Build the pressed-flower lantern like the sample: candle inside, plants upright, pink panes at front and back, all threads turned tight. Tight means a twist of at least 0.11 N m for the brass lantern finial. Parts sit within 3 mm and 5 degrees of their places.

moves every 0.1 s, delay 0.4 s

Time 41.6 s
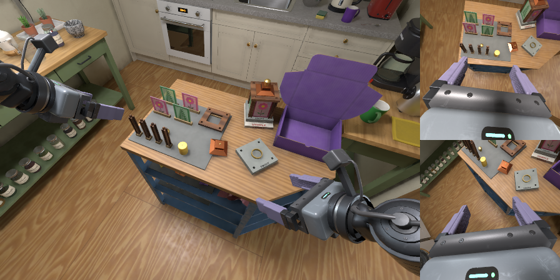C554 R539602289458574553583507556094e627567211 L438583335529577558589502454094e360536250 E523554

hold
R500497500 L500497500
R500491500e500491500 L500491500e500491500
R500483500e500483500 L500483500e500483500
R500477501e500478500 L500477500e500478500
R500476500e500477501 L500476500e501477499
R500478500e500479500 L500478500e501478500
R500479500e500480500 L500480500e500480500
R500481500e500480500 L500481500e500481500
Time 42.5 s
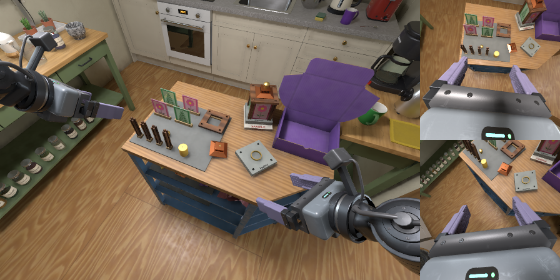C554 R536598285458574553583507555094e623564207 L436578332529577557588502453094e356533247 E523554

R500485500e500483500 L500485500e499483501
R500493500e500490499 L500493500e499490502
hold
hold
L500499500
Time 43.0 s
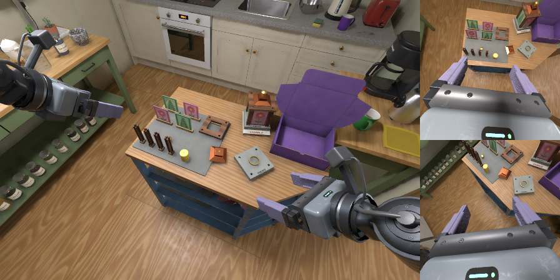C554 R536598288458574553583507555094e623565210 L436579334529577557588502453094e357534250 E523554

hold
hold
B502502506
B505505516
B509509528
B512513540
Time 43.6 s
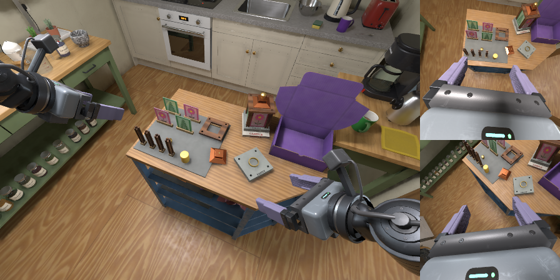C554 R535606288458574553583507555094e622571210 L435587335529577557588502453094e355540251 E523554

B515516551
B517519559
B519522566
B521524571
B521524574
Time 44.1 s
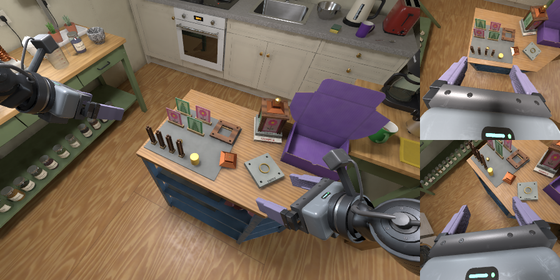C554 R535602285457574552582507557094e624567209 L434583329528577558589502455094e356536243 E523554

B521524575
B521524574
B521524570
B519522565
B517519558
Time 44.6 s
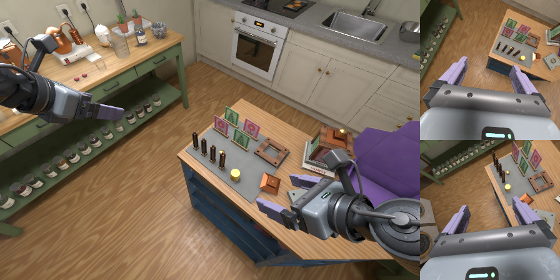C554 R536605290457574552581507558094e626570215 L434586334527576558590502456094e358539247 E523554

B514516550
B511512540
B508508528
B505505515
hold
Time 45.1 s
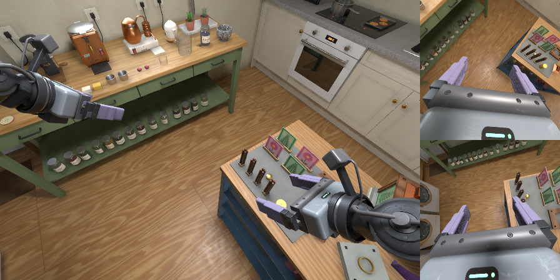C554 R534602288457574552582507557094e623567211 L432583331528577558589502455094e355537245 E523554

hold
hold
hold
hold
E496500
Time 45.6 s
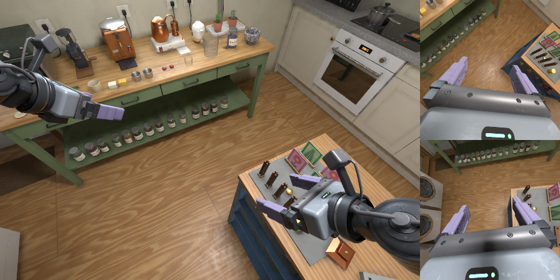C554 R537602286459574553583507555094e623567206 L436582333530577557588502452094e357536249 E523554

E479501
E451503
E419505
E390507
E367508
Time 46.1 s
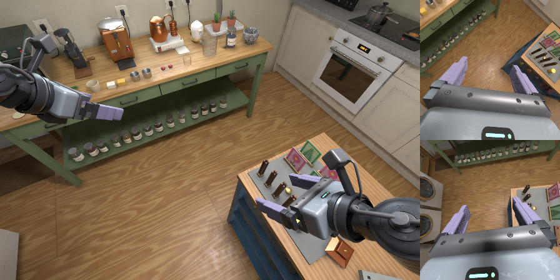C554 R536602286458574553583507555094e623567207 L436582332529577557588502453094e357536248 E523554

E353509
E348510
E354509
E370508
E396507
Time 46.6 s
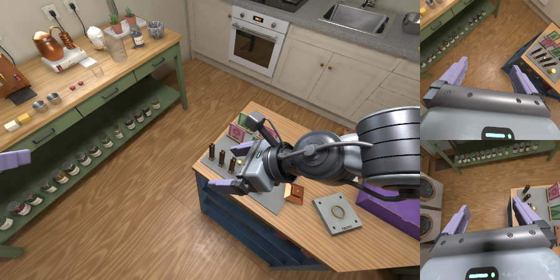C556 R509601298439574529550507586094e622566265 L398581295501577564600502497094e364535185 E493556

E428505
hold
hold
hold
hold
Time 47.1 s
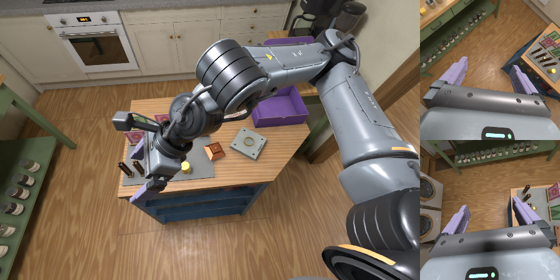C558 R460600286436574480478507597094e565565340 L382581209457577547575502566094e432534105 E451559

hold
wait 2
R501508505500501500500
R503518510500502499466
R506530517501505498500
R507539524502508498500
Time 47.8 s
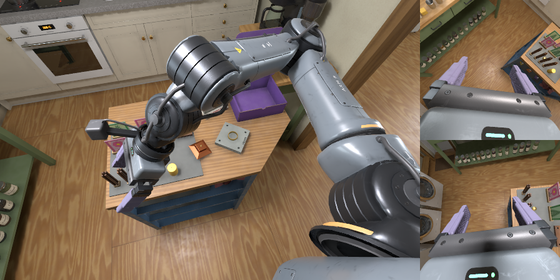C559 R452600281439574470463507593094e547565350 L385581193450577541565502576094e451534098 E446559

R508545527502510497500
R509546528503512496500
R509547529503512496500
R509547529502512496500
R509547529502512495500e512514499
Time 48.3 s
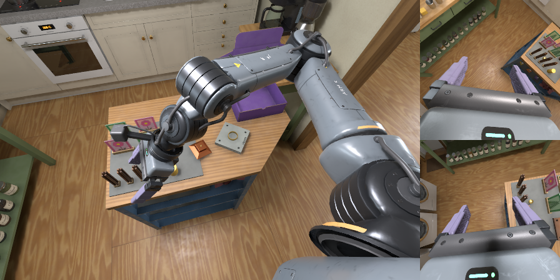C559 R454615290439576477472506596086e553571351 L385581193450577541565502576094e451534098 E446559

R509547528502513495500e509512499
R509547528501513496500e508512497
R509547528501512496500e508514497
R509547528501512495500
R508547527501512495500
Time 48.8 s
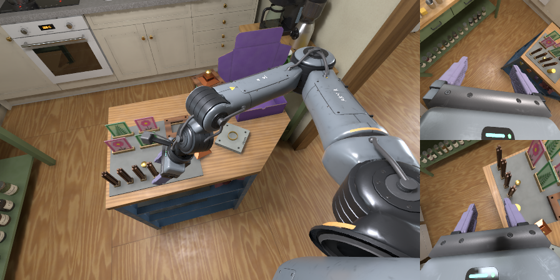C559 R459641306443582495496504600060e561580350 L385581193450577541565502576094e451534098 E446559

R506545525501511496500
R504541522501509497500
R501531515500506498500
R498520508500503499500
R498509503
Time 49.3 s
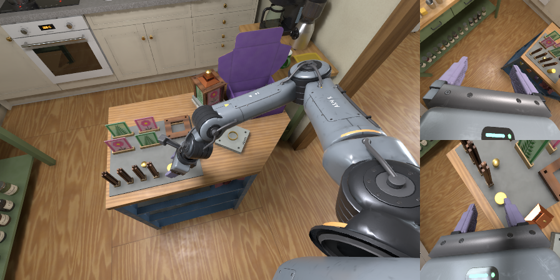C559 R463667322451587509519501598060e564588349 L385580193450577540565502576094e451534098 E446559

hold
hold
hold
R500500500
R498504501
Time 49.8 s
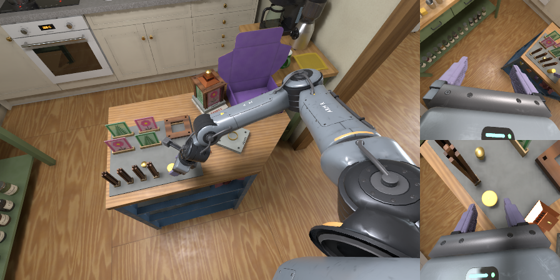C559 R464680328454588513527500596060e562594347 L385580193450577540565502576094e451534098 E446559

R495511502
R491516502
R490520502
R490519502
R492515502
R495510502
hold
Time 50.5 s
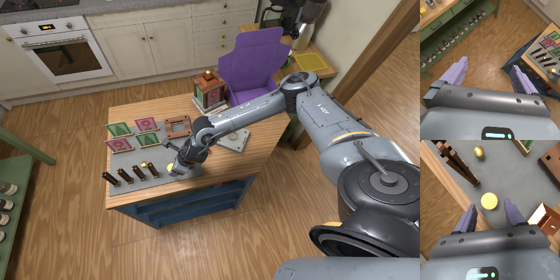C559 R462683328454588513527500596060e560596346 L385580193450577541565502576094e451534098 E446559

R500501500
R500500500500500500473
hold
hold
hold
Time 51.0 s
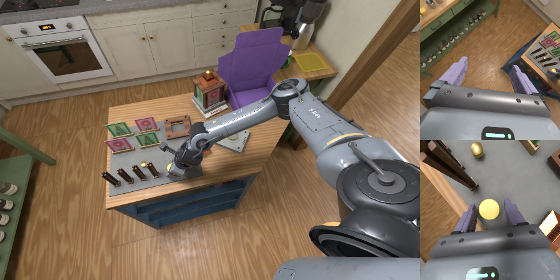C559 R458691329454588513527500596060e556600345 L385580193450577540565502576094e451534098 E446559

hold
hold
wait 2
R500498500
R501492501
R504485503500501500500
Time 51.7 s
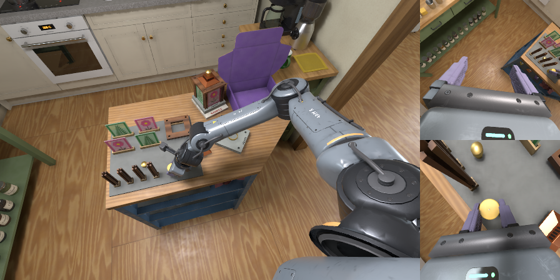C559 R458691329454588513527500596039e556600345 L385580193450577541565502576094e451534098 E446559

R513480509500504500500
R524478516500506500500
R533480522500509500500
R538482526500511500500e535478503
R541486527500511500500
R541490527500511500500
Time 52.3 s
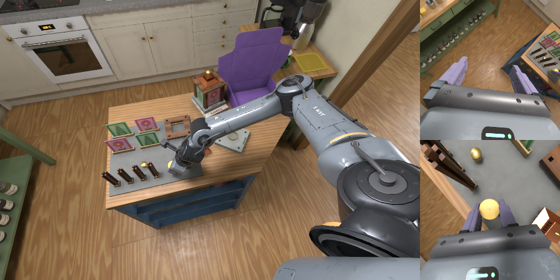C559 R460685331454588514529500596039e559597346 L385580193450577541565502576094e451534098 E446559

R542493527500512500500
R542494528500512500500
R543497529500512500500
R543499528500512500500
R543502527500512500500
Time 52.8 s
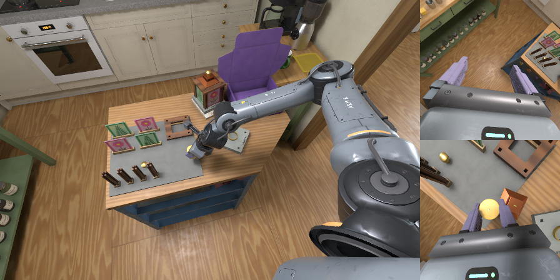C559 R481677345458588523547500588039e579587347 L385581193450577541565502576094e451534098 E446559

R543503528500512500500
R542506528500512500500
R540508527501511500500
R533511521501509500500
R524512515500506500500
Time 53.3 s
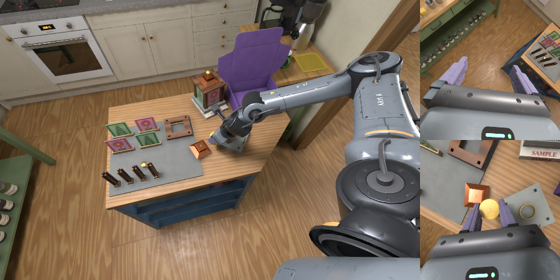C559 R505675361464588532567500575039e597577342 L385581193450577541565502576094e451534098 E446559

R512512508
R504510503
R500506500
hold
R500500500
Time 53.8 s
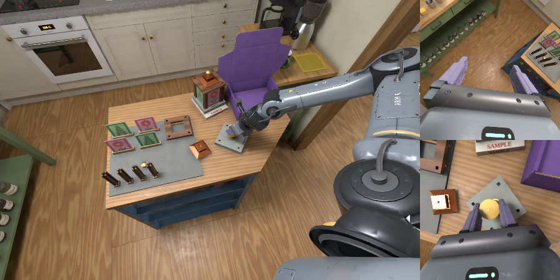C559 R524680373470588538579500561039e605573338 L385581193450577541565502576094e451534098 E446559

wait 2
R500502499
R500504499
R500505499
R500505500
R500505500
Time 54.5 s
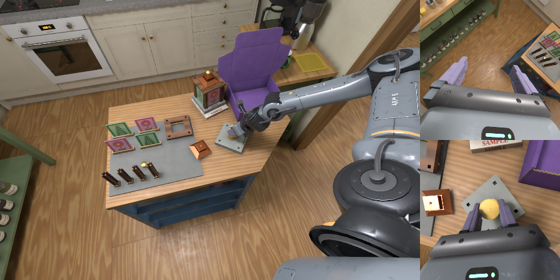C559 R526683374471588538579500561039e605573338 L385581193450577541565502576094e451534098 E446559

R500505500
R500505500
R500505500
R500503500
R500500500
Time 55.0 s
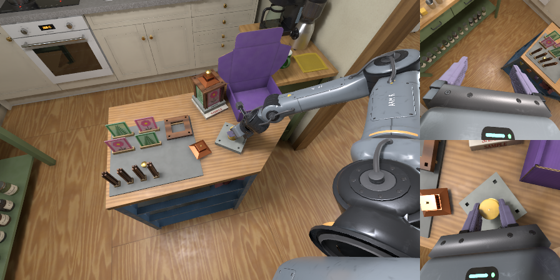C559 R525686374470588538579500561039e604575339 L385581193450577541565502576094e451534098 E446559

hold
hold
hold
hold
hold
R500500500500500500517
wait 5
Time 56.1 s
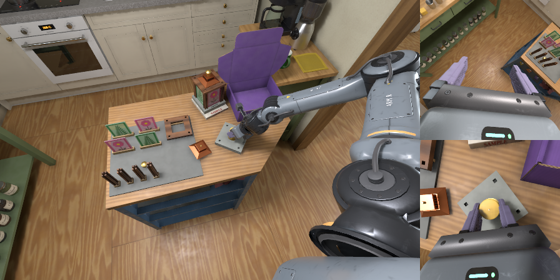C559 R525687374471588538579500561039e603575339 L385581193450577541565502576094e451534098 E446559

R501499500
R503493497
R505485493
R507478490
R507475488500500500484
R498477486500497500500
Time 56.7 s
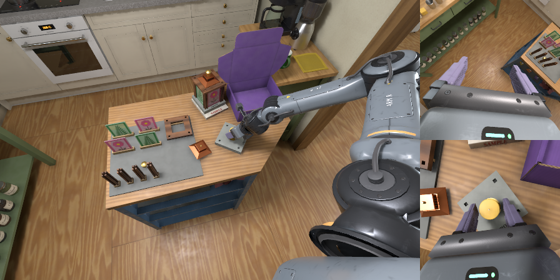C559 R526687374471588538579500561056e603575339 L385581193450577541565502576094e451534098 E446559

R485482484499493499500
R471486482499489499500
R461488479499485500500
R457490477499483499500
R457491478499482499500
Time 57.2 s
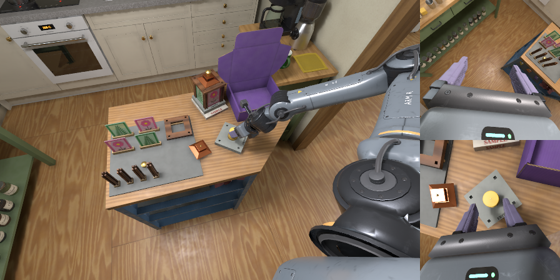C559 R528676368470587538578500562056e609568335 L385581193450577541565502576094e451534098 E446559

R456491478500482499500
R456492478500482499500
R455492478499482499500
R457493479499483499500
R456493478500483499500e463511512
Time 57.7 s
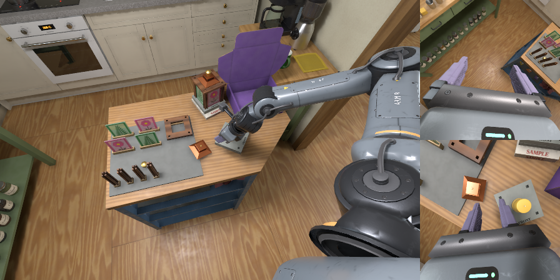C559 R510670358463588528560500580040e602574340 L385581193450577540565502576094e451534098 E446559

R456493478500482499500e460511510
R456493479500482499500e459510508
R457494478499482499500
R456494478500482499500
R456495478500483499500
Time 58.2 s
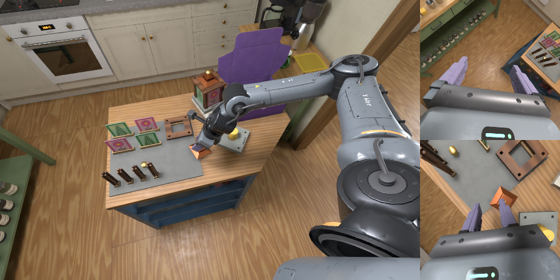C559 R483665344457590512527500596040e584582346 L385581193450577540565502576094e451534098 E446559

R458498479500484499500
R461500481500485499500
R471504487500490500500
R482507492500496500500
R493506497500499500500
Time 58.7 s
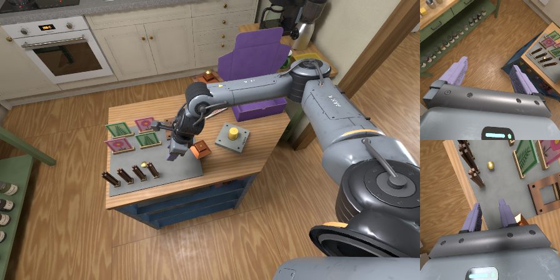C559 R459662332457590497492500600040e560588349 L385581193450577540565502576094e451534098 E446559

hold
R500500500
hold
hold
hold
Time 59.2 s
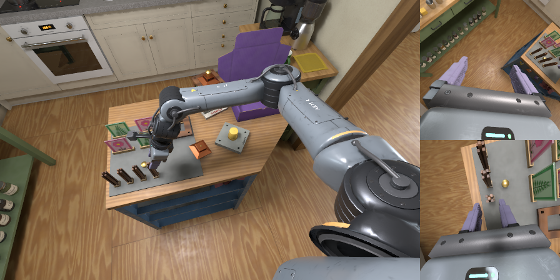C559 R445664325459591490477500597040e545590347 L385581193450577540565502576094e451534098 E446559

R497507500
R493515499
R490521497
R489523498
R490523498500499500500
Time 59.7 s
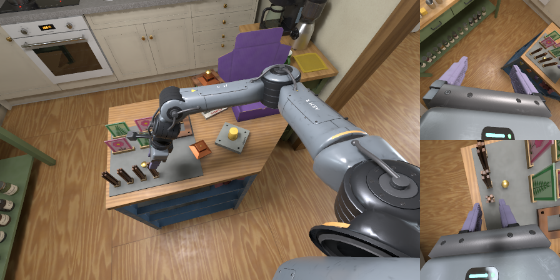C559 R445664325459591490477500597040e545590347 L385581193450577541565502576094e451534098 E446559

R491521498
R492517498
R494513498
R497507499
hold
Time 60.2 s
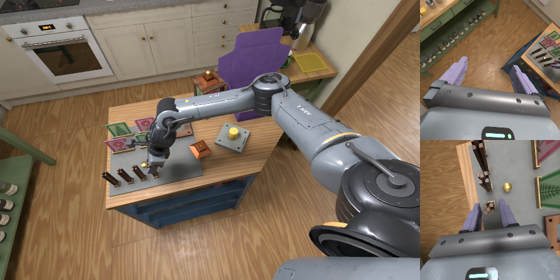C559 R440675324459591490476500597040e539595344 L385581193450577540565502576094e451534098 E446559

hold
R500500500500500500470
hold
hold
hold
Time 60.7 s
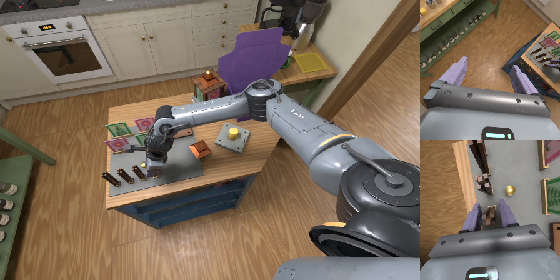C559 R437681323459591490476500597040e536598342 L385581193450577540565502576094e451534098 E446559

hold
hold
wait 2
R500498500
R500491500
R501483501
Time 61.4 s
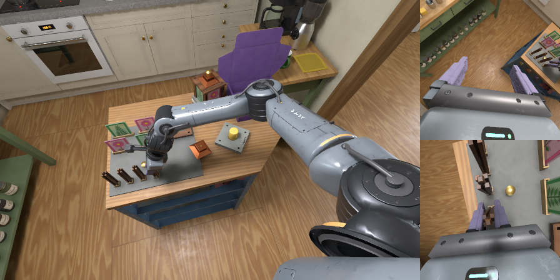C559 R437681323459591490476500597021e536598342 L385581193450577541565502576094e451534098 E446559

R504480503500501500500
R511480506
R522483513500504500500
R534487519500506499500
R541489522500508499500
R543489524500509500500
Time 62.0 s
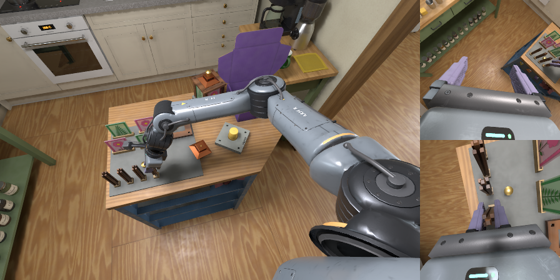C559 R438675324459591490476500597021e538596344 L385581193450577541565502576094e451534098 E446559

R545489526499508500500
R546490525499508500500
R545490525500509500500
R545490525500509500500
R545490526500509500500
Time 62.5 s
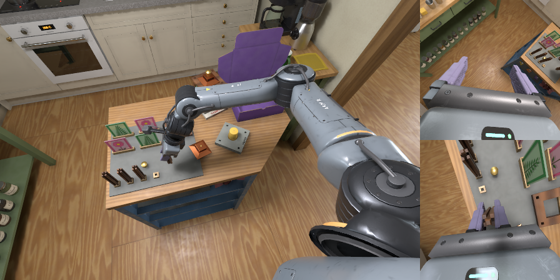C559 R456667334459591496488499599021e557590348 L385581193450577541565502576094e451534098 E446559

R545492525500508500500
R545492525500508500500
R546493525500509499500
R546494525500509500500
R546495525500508500500
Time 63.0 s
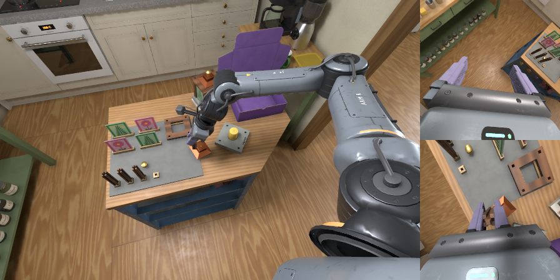C559 R482661349458591502505500600021e583581347 L385581193450577541565502576094e451534098 E446559

R546498526500508500500
R545500526500509500500
R546505525500509500500e521487484
R545510525500509500500e519492485
R540518523500508500500e512494490
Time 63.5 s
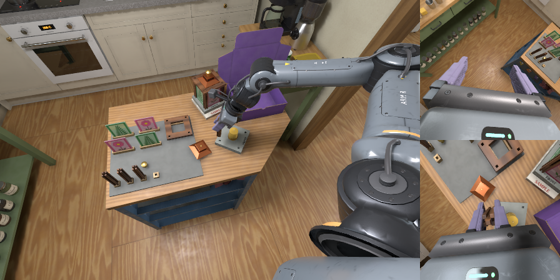C559 R505658361459591508520500598021e604570339 L385581193450577541565502576094e451534098 E446559

R534526519500507500500
R524530512
R513530507501502500500
R505523503
R502515501
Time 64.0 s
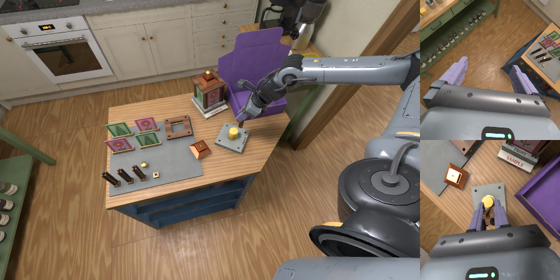C559 R532662377461591515537500593021e615564331 L385581193450577541565502576094e451534098 E446559

hold
R500502500
hold
hold
hold
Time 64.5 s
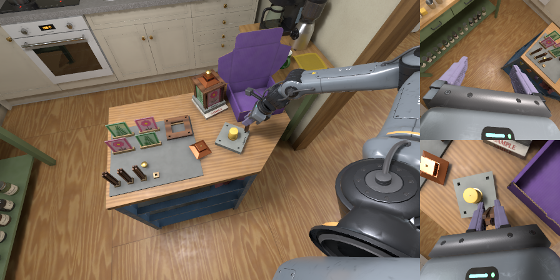C559 R539676381462591517541500591021e613566333 L385581193450577541565502576094e451534098 E446559

R499501500
R498503500
R498505500
R500506500
R500506500
R500505500
R500505500
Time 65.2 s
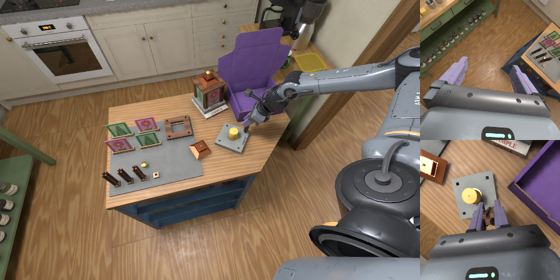C559 R538677381462591517541500591021e612566333 L385581193450577541565502576094e451534098 E446559

R500505500
hold
R500500500
hold
hold
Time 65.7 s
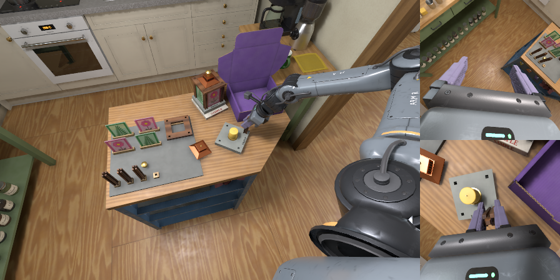C559 R538680381462591517541500591021e611568334 L385581193450577541565502576094e451534098 E446559

hold
hold
hold
R500500500500500500515
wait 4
R503493498
R507484497
R511474496
